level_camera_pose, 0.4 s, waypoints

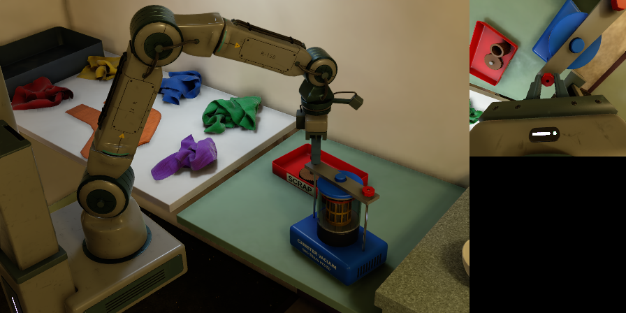R 150 760 1186, 1 100 0, -13 0 -99, 25. Base. Camera 1792, -3 54 84, 100 5 0
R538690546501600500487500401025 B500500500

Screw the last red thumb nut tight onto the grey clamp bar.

R538692547501600500487500401021
